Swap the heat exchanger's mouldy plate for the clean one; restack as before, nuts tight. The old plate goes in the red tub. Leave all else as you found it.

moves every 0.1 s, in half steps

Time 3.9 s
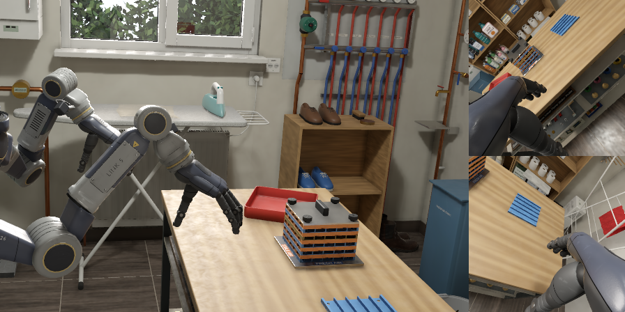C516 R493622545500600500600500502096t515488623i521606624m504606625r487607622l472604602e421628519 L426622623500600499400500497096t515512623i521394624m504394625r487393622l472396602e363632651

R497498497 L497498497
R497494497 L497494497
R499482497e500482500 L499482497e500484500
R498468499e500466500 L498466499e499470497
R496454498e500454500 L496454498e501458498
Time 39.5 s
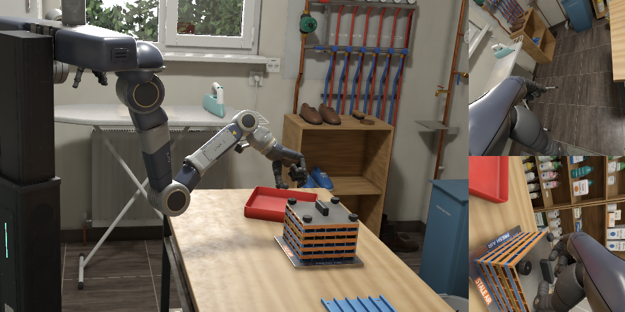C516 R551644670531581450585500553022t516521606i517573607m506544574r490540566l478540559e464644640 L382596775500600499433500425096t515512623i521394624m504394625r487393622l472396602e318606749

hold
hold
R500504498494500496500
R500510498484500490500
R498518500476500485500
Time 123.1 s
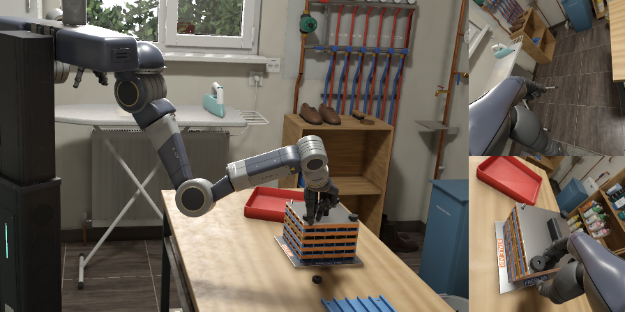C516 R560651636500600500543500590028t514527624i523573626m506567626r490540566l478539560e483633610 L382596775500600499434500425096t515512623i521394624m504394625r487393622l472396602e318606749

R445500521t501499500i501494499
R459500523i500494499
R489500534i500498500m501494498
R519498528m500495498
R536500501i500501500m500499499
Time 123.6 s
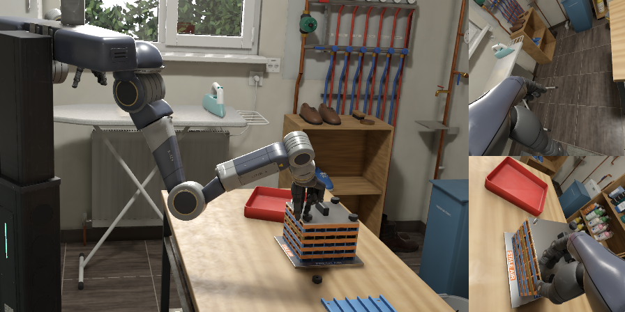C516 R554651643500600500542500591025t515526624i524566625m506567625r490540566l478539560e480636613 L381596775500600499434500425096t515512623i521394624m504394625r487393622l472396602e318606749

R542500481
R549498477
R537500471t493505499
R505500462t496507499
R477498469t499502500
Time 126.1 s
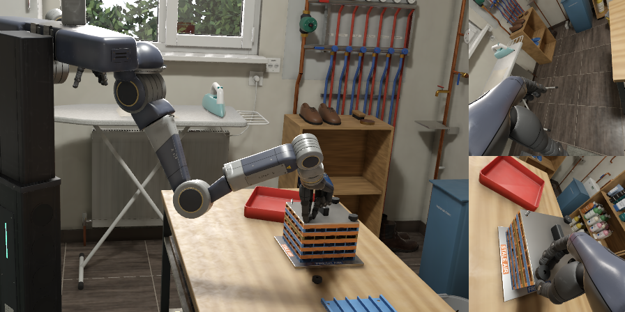C516 R558651639500600500542500591022t515527624i524564625m506565625r490540566l478539560e482634611 L382596775500600499433500425096t515512623i521394624m504394625r487393622l472396602e318606749

Ri500495500m500495500
Ri500495500m500500499
Ri500499500m500499500
Rt500505499i499499499m500498499r500500499l501500499
R498498496t500508499i499498499m500496499r500500497l501500497
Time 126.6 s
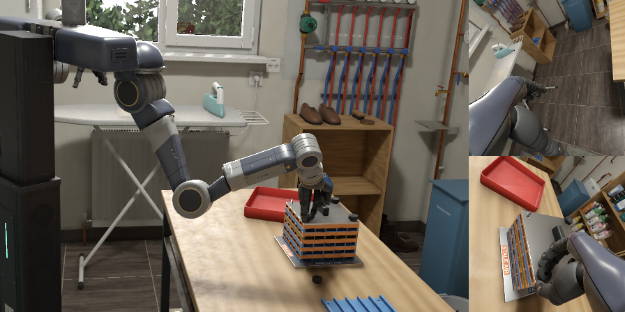C516 R558651639500600500542500591021t515526624i524561625m506563625r490540566l478539559e482634611 L382596775500600499434500425096t515512623i521394624m504394625r487393622l472396602e318606749

R498498496500496500500t500505499i499498499m500497499
R498498498500474500500t500505499i499497499r500500497
R498500498500448500500t500505499i499496499m500496498r500500497l500500498
R498500498500436500500t500506499i499495499m500495498l500500498
R498498498500440500500t498507498r499500497l501501498
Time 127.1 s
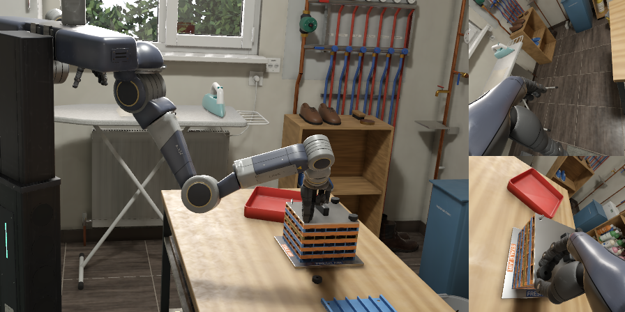C516 R557651639500600500512500599019t518528624i523562625m506562625r491540561l479539556e489629609 L382596775500600499434500425096t515512623i521394624m504394625r487393622l472396602e318606749

R498496498500462500500t497508498i499494498r499500497l501501498
Rt495509498l500501498
R498496498t494508498r500501497l500500498
R498494498l500500498
hold
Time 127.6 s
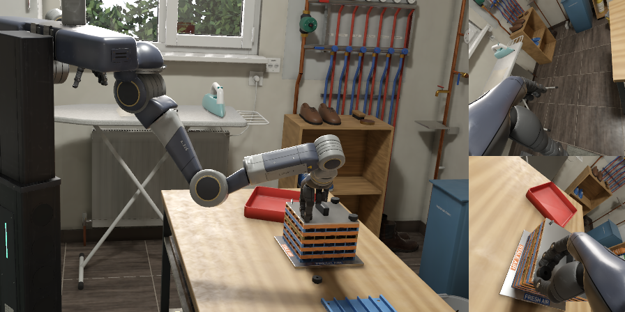C516 R557651639500600500495500600018t519529624i523562625m506562625r490541558l479540552e492626609 L382596775500600499434500425096t515512623i521394624m504394625r487393622l472396602e318606749

hold
R498492498t493508498i500494498m500495498r500501499l500501499
R498486498
R500482500
R500480500t499508497i499497499r500502499l500501500
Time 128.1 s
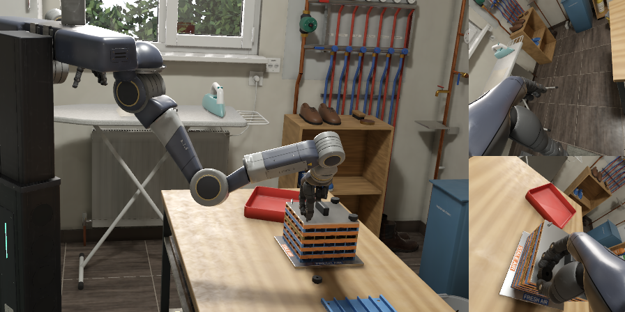C516 R557648639500600500495500600018t513528624i524559625m506563625r490542556l478541551e493625609 L382596775500600499434500425096t515512623i521394624m504394625r487393622l472396602e318606749

R500484498t501505499i500499500m500495498
R500488498
R498492500
Rr499500500
hold
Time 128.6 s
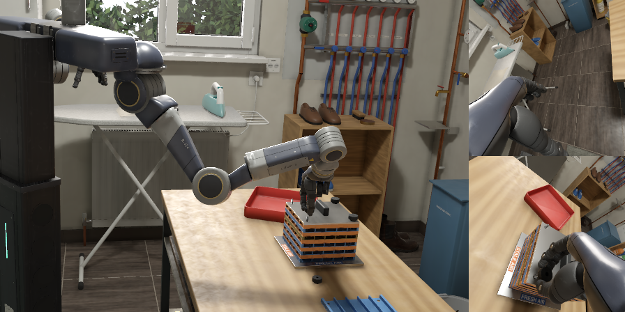C516 R558646639500600500495500600019t513527624i524560625m507563625r490543556l478542551e494624608 L382596775500600499434500425096t515512623i521394624m504394625r487393622l472396602e318606749

hold
Rt501506499i499499500
R498498498
R496492496500504500500
R494484490500514500500
R491480476500534500500
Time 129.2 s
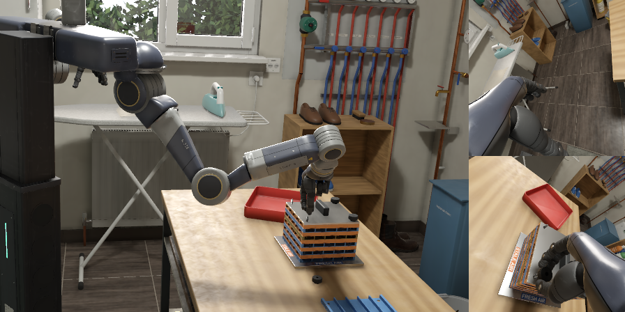C516 R557644638500600500500500600019t514528624i524560625m507563625r489543556l478542551e493625608 L382596775500600499434500425096t515512623i521394624m504394625r487393622l472396602e318606749

R487482464500554500500e458530487
R481490452500572500500t502507498
R479496445500584498500t502508498i500498499m499495498
R477498441500590498500t502509498i499497499m499494498
R477500443500588500500t500509498
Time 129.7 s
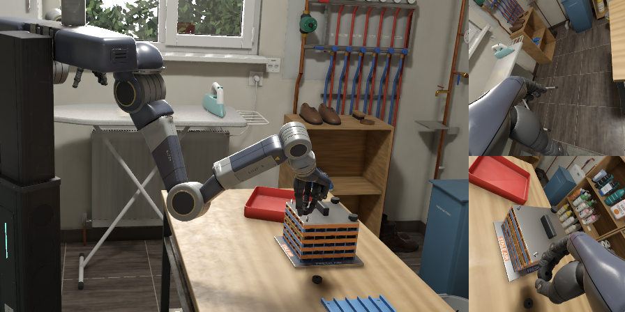C516 R553642625500600500563500578018t515528624i524560625m506563625r489543556l478542551e478635608 L382596774500600499434500425096t515512623i521394624m504394625r487393622l472396602e318606749

R479510445500584500500t500510498i499495499m500493498
R483526450500578500500
R485558460500564500500
R489590468500548500500
R491614476498536500500
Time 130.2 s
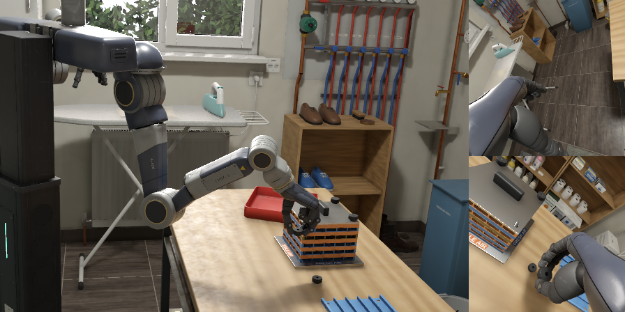C516 R549654613500600501597499523018t515528624i524559625m506562625r489543556l478542551e462644618 L382596775500600499434500425096t515512623i521394624m504394625r487393622l472396602e318606749

R493622480498530500500
R492610486500522500500
R494590490500516500500
R496562494
R498538498498502500500
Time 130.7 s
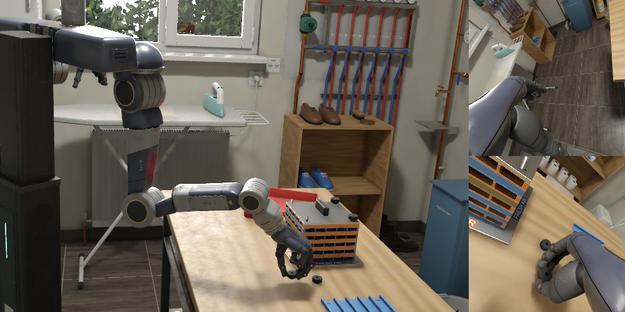C516 R547680610500600500600500504018t515528624i524559625m506562625r489543556l478542551e450647627 L382596775500600499434500425096t515512623i521394624m504394625r487393622l472396602e318606749

R500520500t499509498i500497499m500494498
R500512500500500500500t499506499i500499500m500496499
Rt500502500m500499500
Rt501499500i500501500m500501500
R498500498t501498500i500502500m500502500
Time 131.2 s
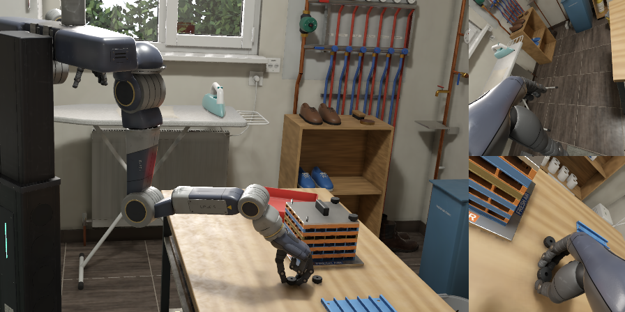C516 R548683610500600500600500503020t515527625i524560626m506563626r489543556l478542551e449647627 L382596775500600499434500425096t515512623i521394624m504394625r487393622l472396602e318606749

Rt500497500i500504500m500503500
Rt500496500i499505500m500504500
Rt500495500i500508500m500506500r500498503l501498503
Rt500497500r500499503l500499503
Rm500503500r500498506l501498505
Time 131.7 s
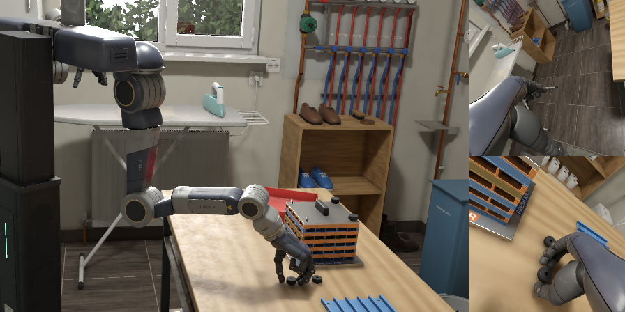C516 R548683610500600500600500503032t515522625i524568626m506569626r490542558l478541553e449647627 L382596775500600499434500425096t515512623i521394624m504394625r487393622l472396602e318606749

Rr500499503l500499503
Rr500500502l500500502
Rr500500502l500500502
hold
Rr500500502
Rr500500502l501500502
R500498498r500500502
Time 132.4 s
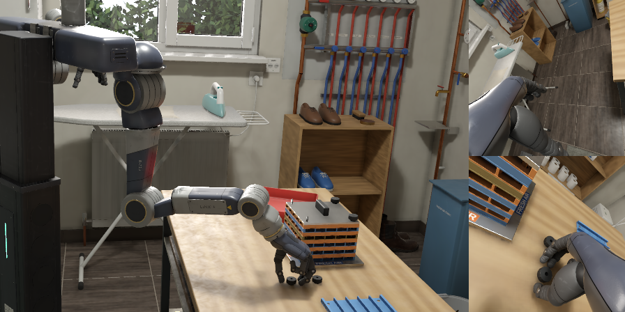C516 R548683610500600500600500503033t515522625i524570626m506570626r490541564l478540559e449647627 L382596775500600499434500425096t515512623i521394624m504394625r487393622l472396602e318606749

R500486500
R500468500t500501500r500499501l500499501
R502436504500504500500t500502500r500499501
R504406508500506500500e527494477
R508384514500506500500e541490465
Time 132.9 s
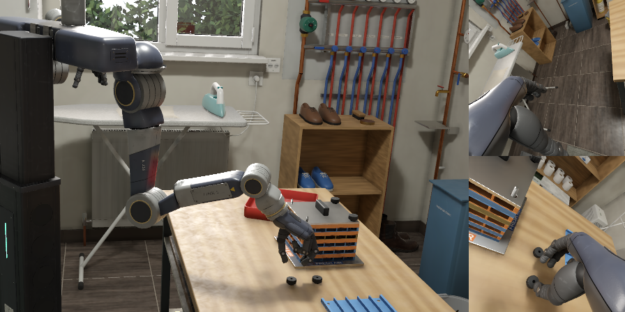C516 R548667611500600500600500501032t515523625i524570626m506570626r490540566l478539560e453647625 L382596775500600499434500425096t515512623i521394624m504394625r487393622l472396602e318606749

R510376516500508500500
R517388532502514500500
R525410549502522502500
R538442573500532502500
R550472597500542500500
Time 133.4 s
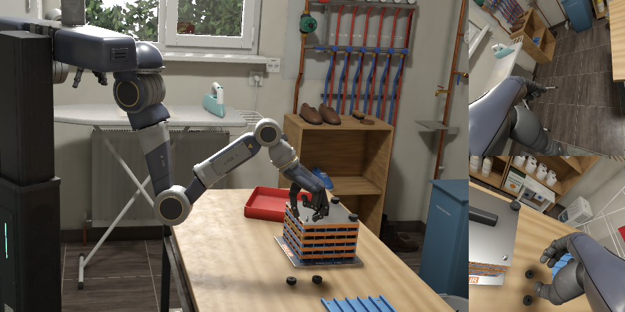C516 R556643626500600500598500479031t515523625i524570626m506570626r490540566l478539560e470642619 L382596775500600499434500425096t515512623i521394624m504394625r487393622l472396602e318606749

R555490611500548500500
R559496616500552500500
R561498616502552498500e589452552
R559500616502552498500e588442564
R557500611500550498500
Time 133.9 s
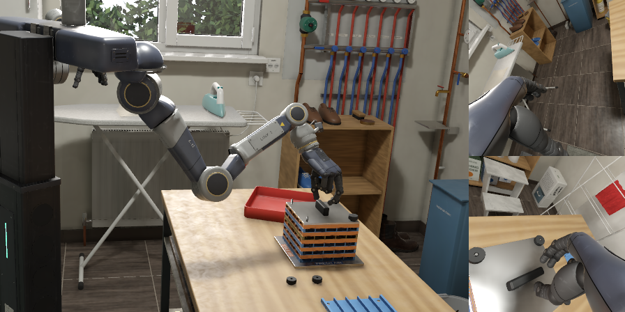C516 R572643657500600500577500436031t515523625i524570626m506570626r490540566l478539560e492631632 L382596775500600499434500425096t515512623i521394624m504394625r487393622l472396602e318606749

R555498607500548500500
R548502593502542500500
R538510577502534498500
R523514549500522498500
R510512520500512500500
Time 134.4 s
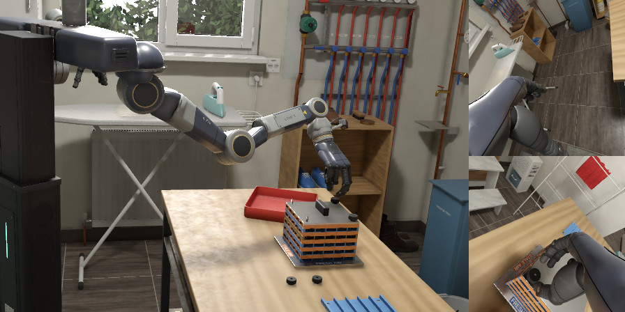C516 R582645678500600499554499416031t515523625i524570626m506570626r490540566l478539560e505611655 L382596775500600499434500425096t515512623i521394624m504394625r487393622l472396602e318606749

R502508504
R500504498
hold
hold
R498506498t500501500i500499500m500499500
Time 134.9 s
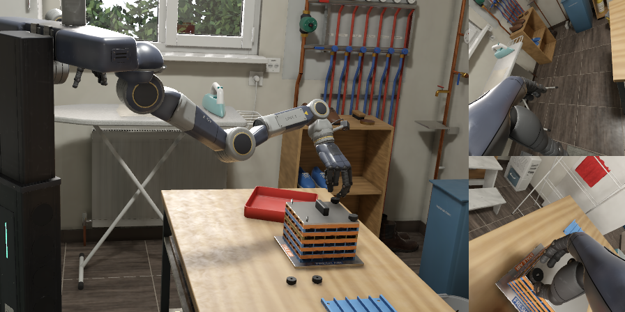C516 R582646679500600500553500415031t515523625i524570626m506570626r490540566l478539560e505610656 L382596775500600499434500425096t515512623i521394624m504394625r487393622l472396602e318606749

R498514498
R498522498
R498524498
R498520496
R500512498t500504500i500495500m500495500
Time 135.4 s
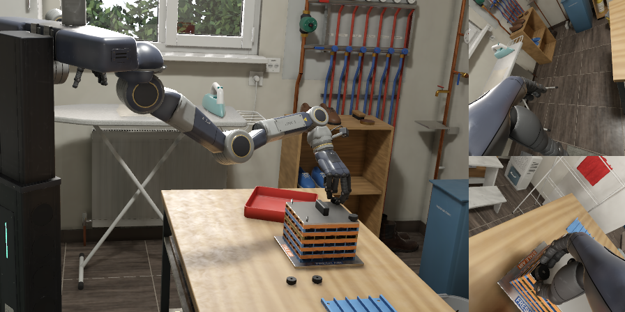C516 R582651679499600500553500415030t515524625i524569626m506569626r490540566l478539560e504612656 L382596775500600499434500425096t515512623i521394624m504394625r487393622l472396602e318606749

R500506498t500505500i500494500m500494500
R498500498t500505500i500494500m500494500
Rt499505500i500494500m500494500
Rt499500500i500498500m500494500
Rt501514496i498492498m500493497r500500499l501501499
Rt503529488i497486494m500488493r500500497l501501497
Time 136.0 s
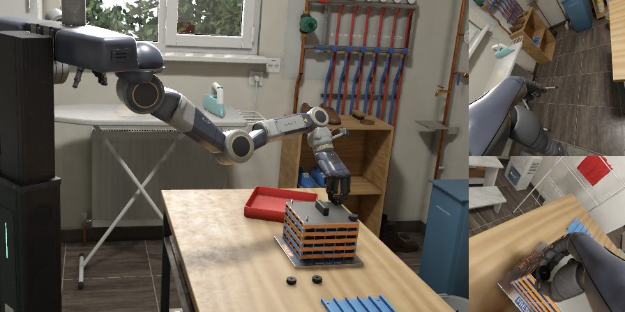C516 R582652678500600500553500415018t515529625i524562626m506562626r490540565l479539559e504612656 L382596775500600499434500425096t515512623i521394624m504394625r487393622l472396602e318606749

Rt505540481i497481492m499483490
R498500498500498498500t504538482i497481492r500500497l501500497
R498498498500486498500i496480492m499482491r500500497l501500498
R498498498500474500500l501500498
R500498498502470500500r500500497l500500498
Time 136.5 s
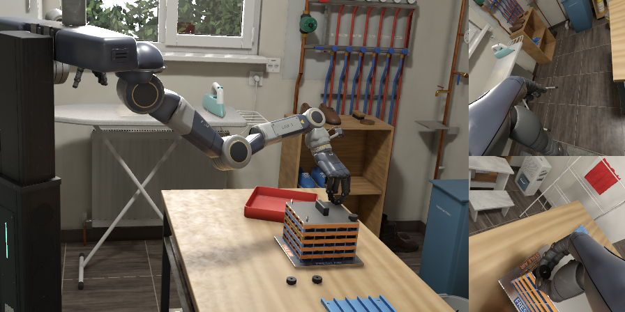C516 R582652679500600499564499423016t517531624i522563626m506561625r490540561l479540555e503615653 L382596775500600499434500425096t515512623i521394624m504394625r487393622l472396602e318606749

R500498498502468500500
R500498498500466500500i498479491m499483492r500501497l500500498
R500498498500466500500
R500498500500468500500t498537482r500501498l500501498
R500498500500468500500
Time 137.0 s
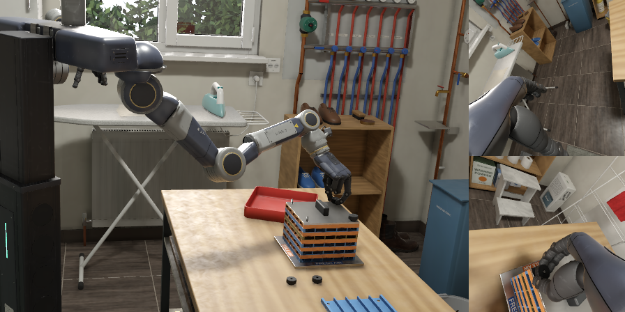C516 R582652678500600499584500445015t521530624i523563626m506559625r490541558l478540553e500622647 L382596775500600499433500425096t515512623i521394624m504394625r487393622l472396602e318606749

R500498500500466500500e493512472
R500498500502466500500t496537482m499486493r500501499l500501499
R500498500502468500500
R500498500500468498500t495537482r500501499l500501499
R500498500500466498500
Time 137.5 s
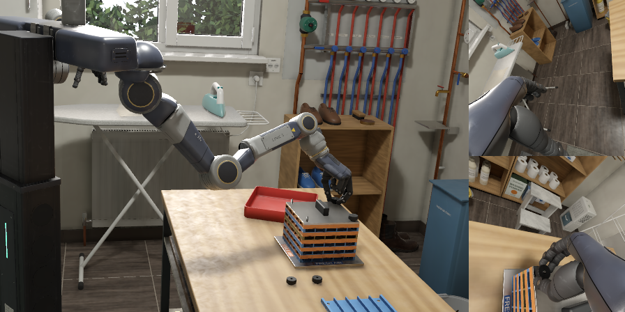C516 R582652678500600500596500473015t519531624i523563625m505560625r490542556l478541551e497625640 L382596775500600499434500425096t515512623i521394624m504394625r487393622l472396602e318606749

R500498500500466500500
R500498500500468500500
R500498498500468500500t497537482i498479492m500484492r500501499
R500498498502468500500
R500498498502468500500
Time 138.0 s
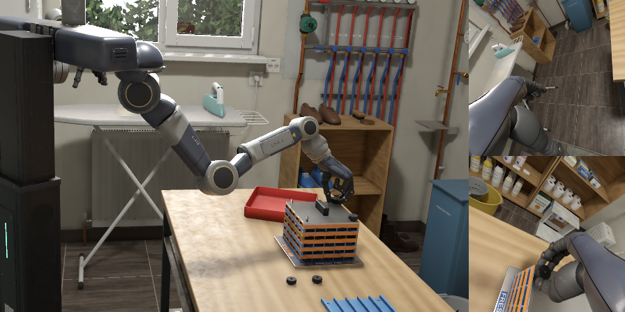C516 R582652678500600500600500503015t515531624i526561625m506561625r490543556l478542551e495628635 L382596775500600499434500425096t515512623i521394624m504394625r487393622l472396602e318606749

R500498498500466500500t498537482i495482493
R500498498500466500500
R500498498500468500500
R500498496500468500500t503537483m499482491
R500498496502468500500
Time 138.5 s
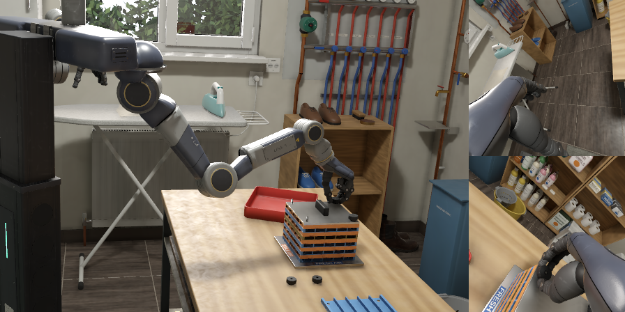C516 R582652679500600500594500534016t513530624i524561625m506562625r490543555l478542551e495628632 L382596775500600499434500425096t515512623i521394624m504394625r487393622l472396602e318606749

R500498496502468500500
R502498496500468500500
R502498496500466500500
R502500496500454500500e518482482
R502500496500442500500
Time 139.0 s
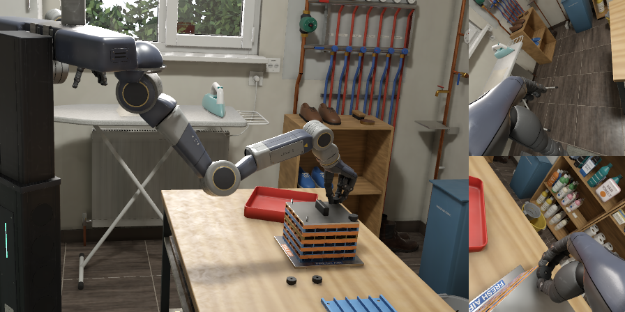C516 R582652679500600500576500566016t513530624i524561625m506562625r490543555l478542551e497626628 L382596775500600499434500425096t515512623i521394624m504394625r487393622l472396602e318606749

R502500496500436500500t504537482i497481492
R502500496500434502500
R502500496500434502500
R500500498500436500500
R500500498502438500500
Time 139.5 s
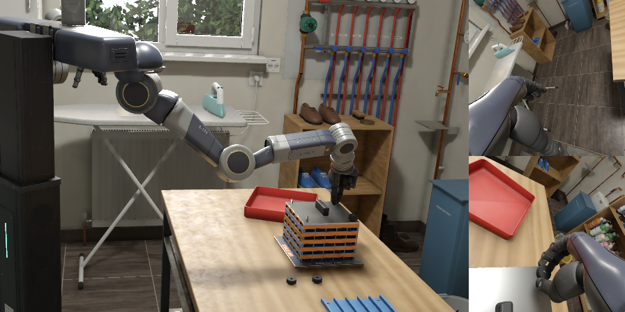C516 R582652679500600500525500597016t515530624i525561625m506561625r490543555l478542551e506615628 L382596775500600499434500425096t515512623i521394624m504394625r487393622l472396602e318606749

R500498498502442500500t501529488i497486494m500487494
R500498498500464500500t500510497i499495498m500495498
Rt500499500i500501500m500501500
Rt499498500i500501500m500502500
Rt498497500i500503500m500503500
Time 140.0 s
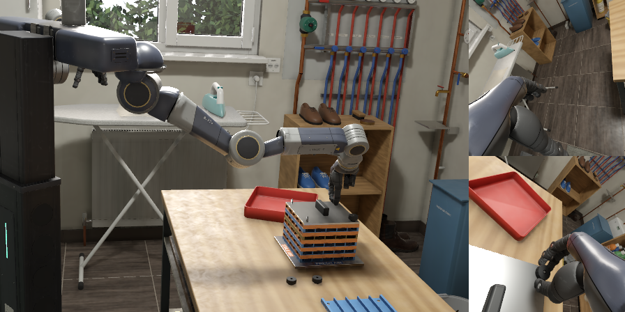C516 R583652679501600500504500600021t516528624i525564626m506563625r490543555l478542551e512606632 L382596775500600499434500425096t515512623i521394624m504394625r487393622l472396602e318606749

Rt498497500i500503500m500504500
R496500498500498502500t499496500i499505500m500505500r500498504l501498502
R496500500t500498500r500499503l501497503
R496500500500500500500i499502500r500498507l500499504
Rr500499504l500499503
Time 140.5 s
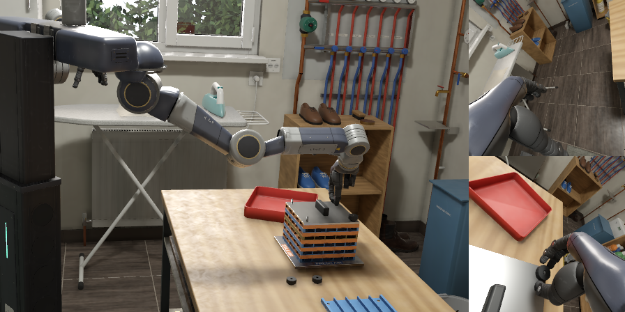C516 R583652679500600500503500600029t515525624i524569626m506568625r490541561l478539554e512606632 L382596775500600499434500425096t515512623i521394624m504394625r487393622l472396602e318606749

R498500498500506500500
R498500498500534500500t500501500r500500502l501500502
R498500498500562500500l501500502
R496500498500580500500r500500502
R496500498500594500500r500500502l500500502
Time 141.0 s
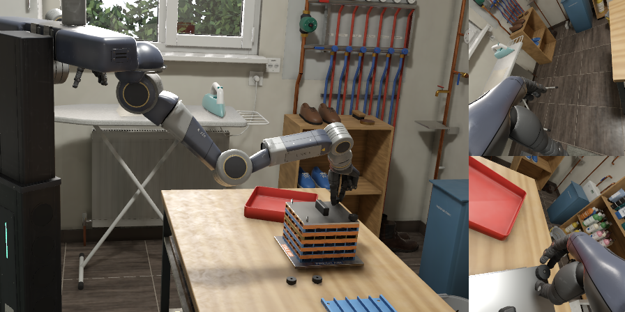C516 R583652678500600500550500587028t514526624i524569626m506569625r490540564l479539557e504618628 L382596774500600499434500425096t515512623i521394624m504394625r487393622l472396602e318606749

R498500500502582500500t501500501r500500502l500500502
R498498502502542500500
Rl500500501
Rt501500500
hold
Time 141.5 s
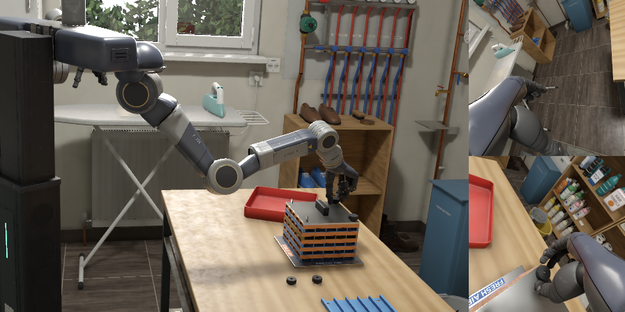C516 R582652679500600500572500569028t515525625i524569626m506569625r490540566l479539559e499624628 L382596775500600499434500425096t515512623i521394624m504394625r487393622l472396602e318606749

R498500498500520500500e494504498
R498502498498560500500
R498502500498590500500t500500499
R496500502500602500500
R498500502500604500500
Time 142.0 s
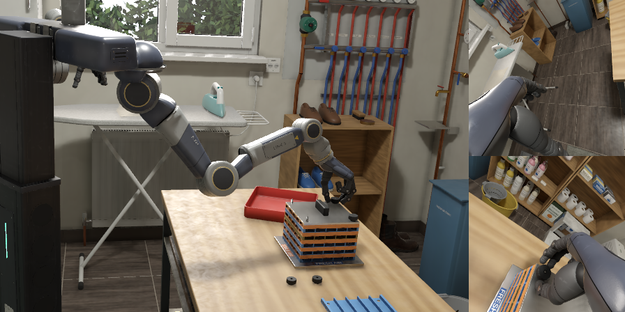C516 R582652678499600500600501509028t515526624i524569626m506569625r490540566l479539559e496627632 L382596775500600499434500425096t515512623i521394624m504394625r487393622l472396602e318606749

R500500500500604498500
R500500498498604498500e526468561
R498500496498604500500
R496498496498598502500i500499500m500497499
R492498496498588502500t501507499i499495499m499491497r500500499l500500499
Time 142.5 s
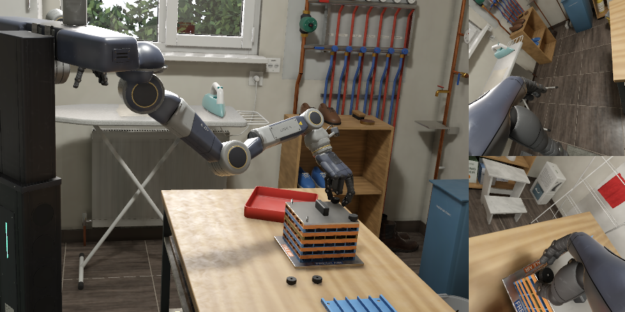C516 R584652680501600501567500426032t515526624i524568626m509576627r490540566l479539559e502618649 L382596775500600499434500425096t515512623i521394624m504394625r487393622l472396602e318606749

R488500492498582502500t501516496i499491497m497485495r500500497l501500497
R484500490498558504500t502523493i499488497m496481494
R478500487498528506500t499494502i501504501m497491498r500500502l500500501
Rt498487503i501508502m497493498r500500502l500500502
Rt497480504m497496498
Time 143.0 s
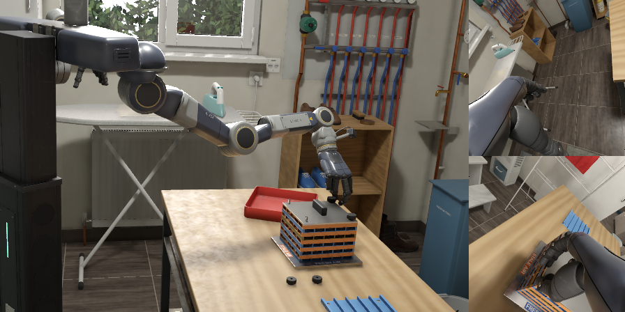C516 R584652680502600501541500409024t516529624i524566625m511570626r491540565l479539559e506606659 L382596775500600499434500425096t515512623i521394624m504394625r487393622l472396602e318606749

Rt498486502m496496498r500500501l500500501
Rt500491500i500507500m493502498
Rt500497500m493502498
Rm493503498
Rt500501500
